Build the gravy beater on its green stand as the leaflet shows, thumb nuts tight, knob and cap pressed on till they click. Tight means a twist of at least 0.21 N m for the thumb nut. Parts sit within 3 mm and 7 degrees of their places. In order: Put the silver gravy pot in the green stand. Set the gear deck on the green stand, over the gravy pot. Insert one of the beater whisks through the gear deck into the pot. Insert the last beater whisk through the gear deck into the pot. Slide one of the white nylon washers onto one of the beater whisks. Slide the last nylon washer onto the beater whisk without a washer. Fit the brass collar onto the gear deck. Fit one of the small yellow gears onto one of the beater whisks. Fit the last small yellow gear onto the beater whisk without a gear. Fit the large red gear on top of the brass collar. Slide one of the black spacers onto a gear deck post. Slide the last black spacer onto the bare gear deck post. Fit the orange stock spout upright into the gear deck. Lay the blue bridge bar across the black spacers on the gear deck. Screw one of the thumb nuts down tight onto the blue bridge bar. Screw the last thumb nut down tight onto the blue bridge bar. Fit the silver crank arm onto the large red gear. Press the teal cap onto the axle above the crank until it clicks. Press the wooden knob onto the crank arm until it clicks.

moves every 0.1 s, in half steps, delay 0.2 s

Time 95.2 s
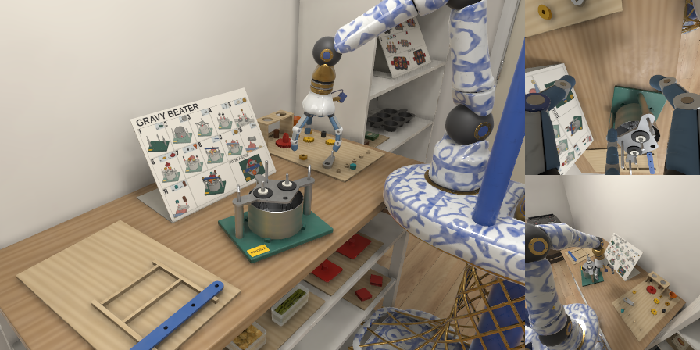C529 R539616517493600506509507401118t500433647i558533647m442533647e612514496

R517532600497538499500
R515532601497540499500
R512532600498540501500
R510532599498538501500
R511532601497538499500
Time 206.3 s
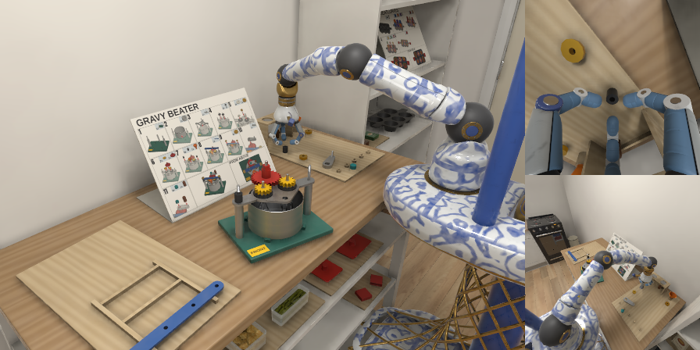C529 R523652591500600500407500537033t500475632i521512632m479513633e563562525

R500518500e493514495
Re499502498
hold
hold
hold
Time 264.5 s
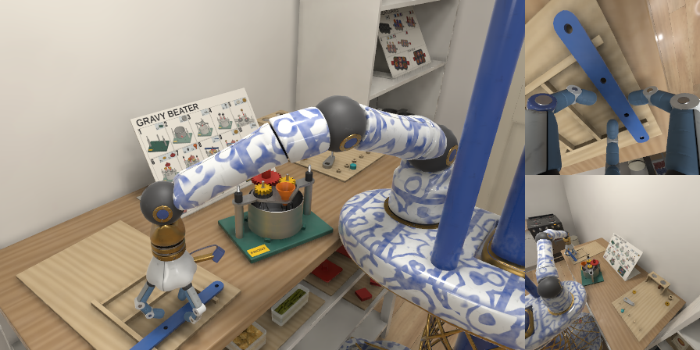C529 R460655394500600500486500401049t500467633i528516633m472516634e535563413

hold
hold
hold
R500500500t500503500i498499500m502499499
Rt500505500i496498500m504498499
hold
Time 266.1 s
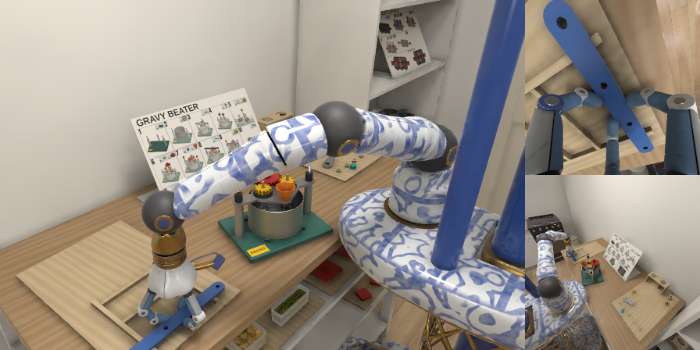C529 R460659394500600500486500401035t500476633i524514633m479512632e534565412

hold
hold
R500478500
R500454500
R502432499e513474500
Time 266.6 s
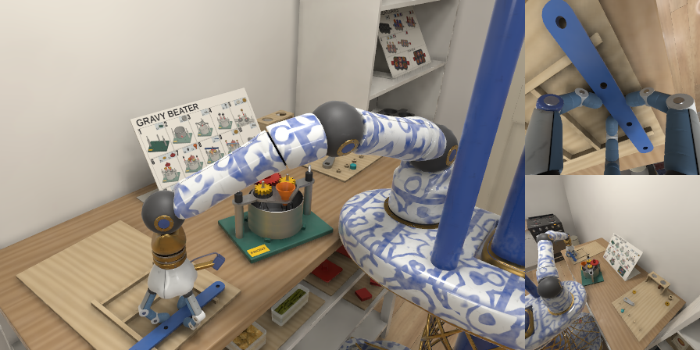C529 R460658394500600500486500401034t500476632i524514633m480511632e534565412

R502416504
R511408517500502500500
R521412536502506499500
R533430555502508499500
R544446570500508500500
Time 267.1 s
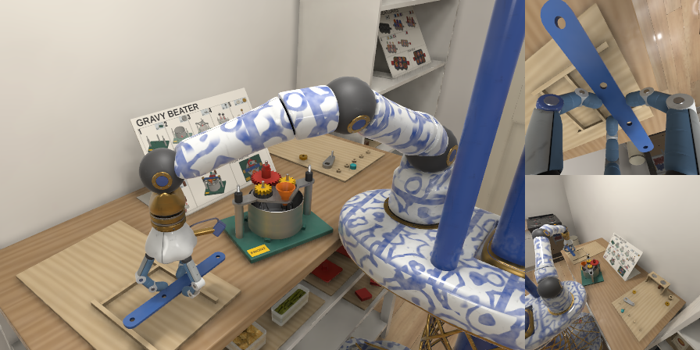C529 R462637397499600500485500401034t500476632i524514633m480511632e538555414

R549456580499510498500t500501500i495496497e546432528
R551464584501510497500
R552472586504510498500
R550474587502512499500t500502499i494497498m503499499
R552476586501512497500
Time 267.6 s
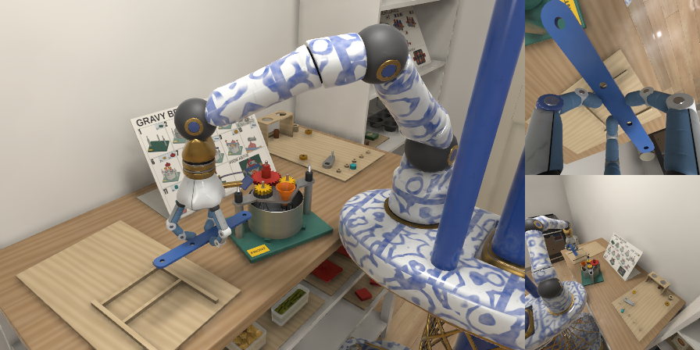C529 R474624417499600499476499403034t500476632i525514633m480511632e550536422

R554480589501512497500e540460538
R553482587502512499500e541464535
R553482587502512499500e539466540
R553482587502510499500e538470543
R553484587501510497500
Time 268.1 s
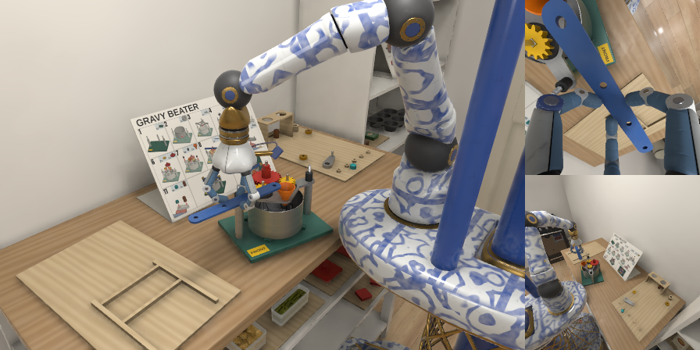C529 R489618440499600499465499406034t500476632i524514633m480510632e562523433

R553486587503512496500
R551490588504512498500
R552494586502512499500
R546500575502510499500
R530508552502506499500
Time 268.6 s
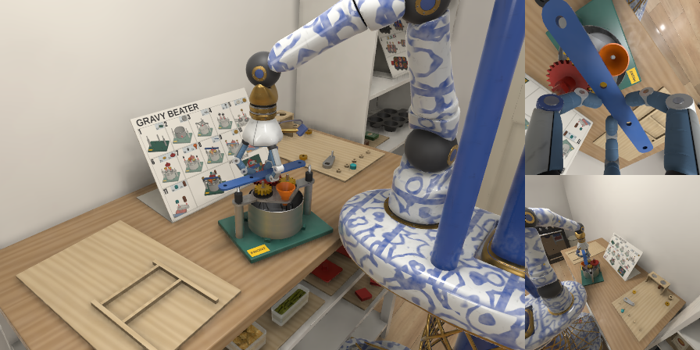C529 R504615464499600500456499410034t500476632i524514633m480510632e574515447

R514516527
R507514512502502499500
R503506505
hold
hold
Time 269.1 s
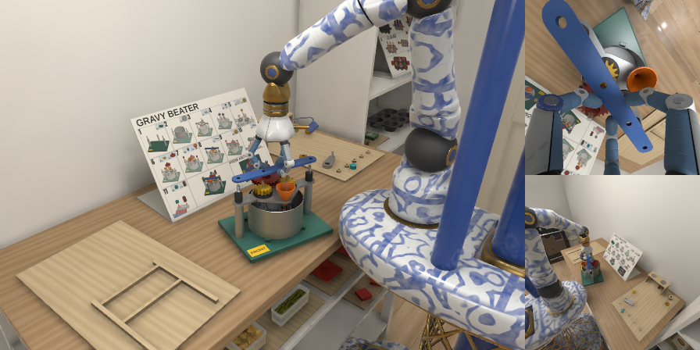C529 R510617474500600500452500412034t500476632i524514633m480510632e577514452

hold
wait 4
R500502500499500498500
R498504501496500497500
R497506499495500498500i495496497m504501499
R499508498496500497500
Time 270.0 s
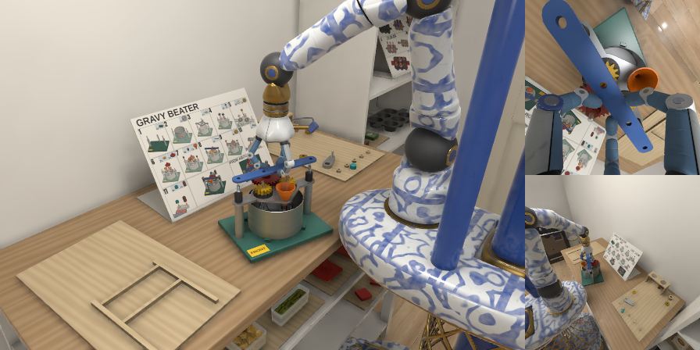C529 R510618474500600500452500412034t500476632i524514633m480510632e576514452

R500508500
R500506500i494497497m503499499
R500506500
R500506500
R500504500
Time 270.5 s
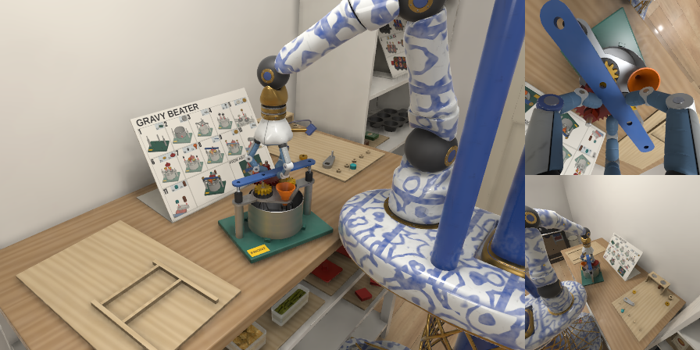C529 R509620474502600497452499413034t500476632i525513633m480511632e573515451

R499502503
R500502500
R501502497
R502502499
R501502502
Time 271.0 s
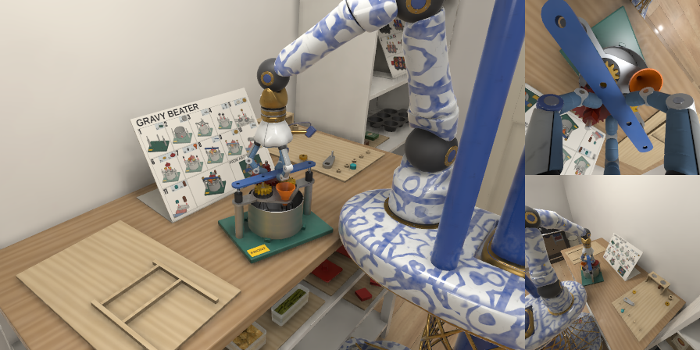C529 R509621474502600497452499413033t500476632i524514633m480510632e572515450

R500504500
R500504500e494504492
hold
hold
hold
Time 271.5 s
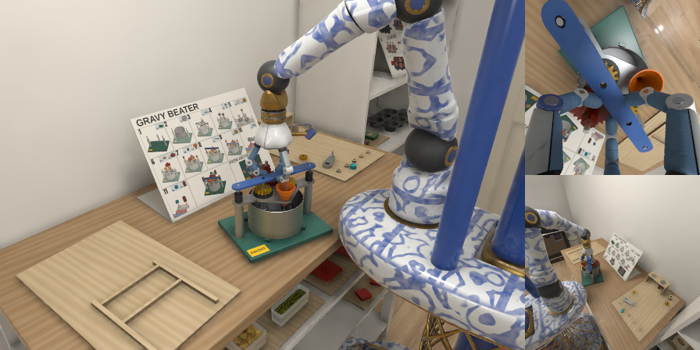C529 R509622474502600497452499413033t500476632i524514633m480510632e572515449

R500502500
hold
hold
R501500502
hold
hold
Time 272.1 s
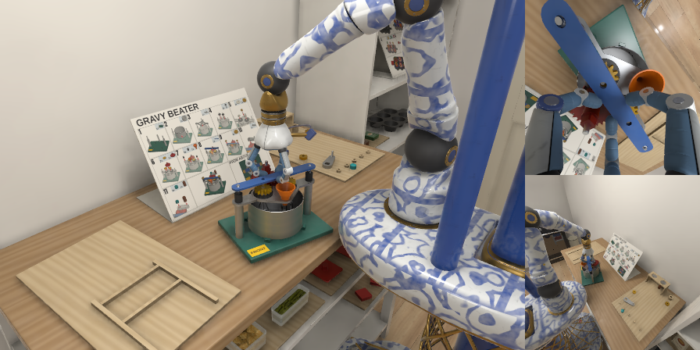C529 R509623474502600497452499413033t500476632i524514633m480510632e571516449

Rt500501499i496498498m503501499
R500498500i499499500m501500500
Rt500499500i501500500m499500500
R500496500t500498500i501500500m499501500
Rt500497500i501501499m498501500
Rt500497500i502501499m497502500
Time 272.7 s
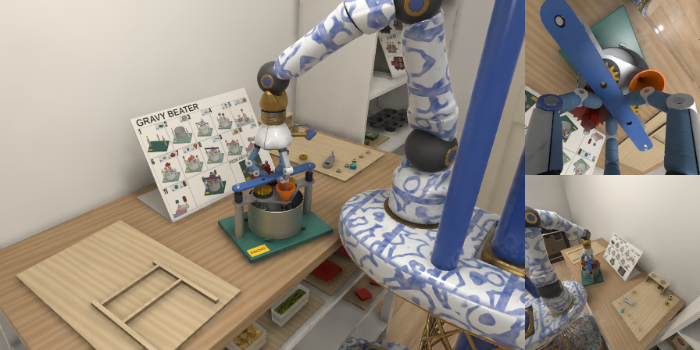C529 R509623474502600497452499413035t500476632i526514634m480510632e571516449

R500498500t500493502i505503503m493505502
Ri503502502
Rt500496501i501501500m495504501
hold
hold
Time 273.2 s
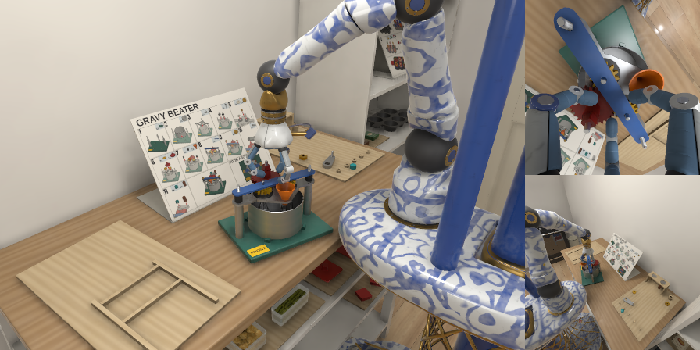C529 R509622474502600497452499413047t500468634i530516635m474514634e572515449

R500480500
R502458499
R504442503
R507436510
R529460537
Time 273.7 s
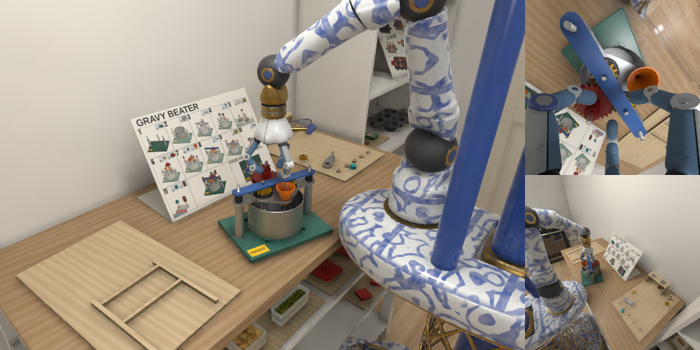C529 R509618474502600497452498413050t500467634i529516634m471516634e575514451

R551492566500502500500
R559516577500504500500
R560530579502504499500
R552536581502504499500
R546538582502504499500
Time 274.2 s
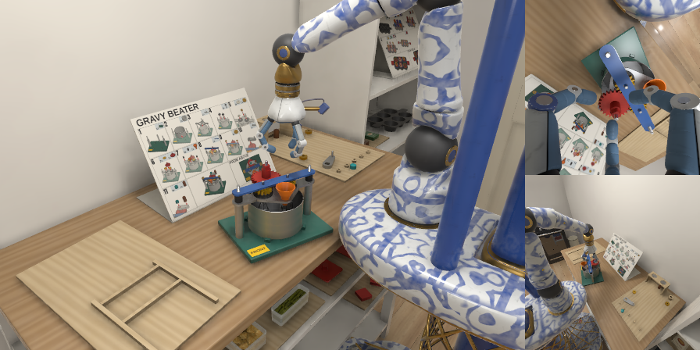C529 R519611486501600497450498413050t500467634i529516634m471516634e586512460

R539538588e444510484
R531538590502504499500
R524538593504504500500
R521540595504504500500
R516540595
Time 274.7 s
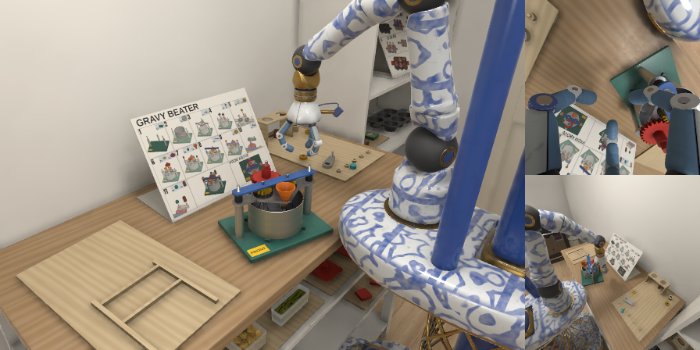C529 R531621509501600497447498415050t500467634i529516634m471516634e575514460

R512538595503502501500
R510538596503504501500e436542559
R507540596503504501500e441546565
R505540595503504501500e453548570
R505538595503504501500e464550573
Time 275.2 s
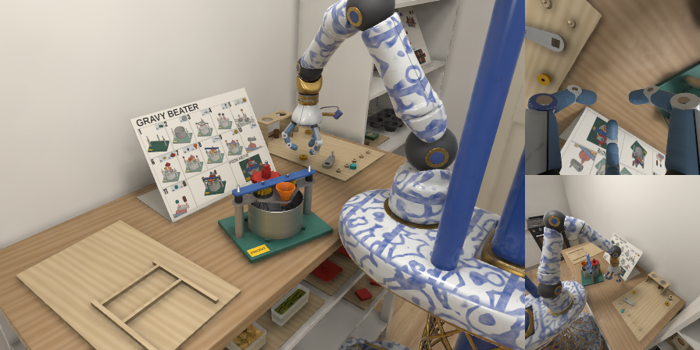C529 R536632536501600498445499417050t500467634i529516634m471516634e554524472

R504540597504504503500e471554574
R504540593
R504542588504502503500
R502540580504504503500
R500532556
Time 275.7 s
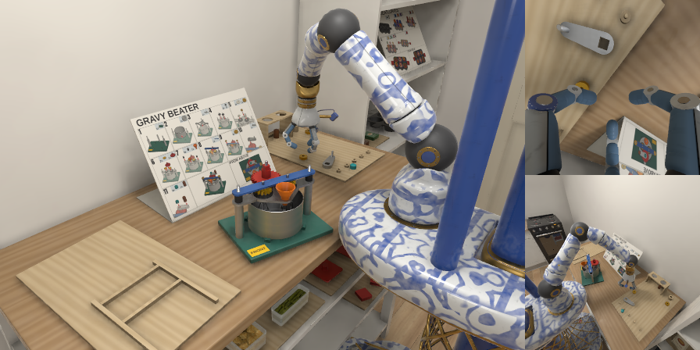C529 R538643562501600499442499418050t500467634i529516634m471516634e545539493

R500524530
R499514514
R497506506
hold
hold
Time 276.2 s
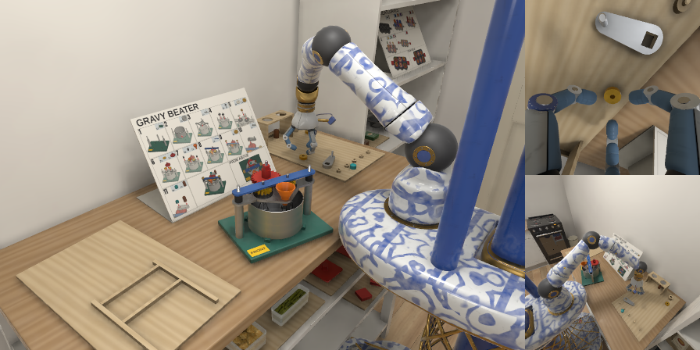C529 R539651575500600500441500419050t500467634i529516634m471516634e544548504

hold
R502520499t500501500i499500500m501500500
R501538497t500503498i496498498m504498498e489520508
R500540500t500502499i498499499m502499499
R500534500i498499499m502499499
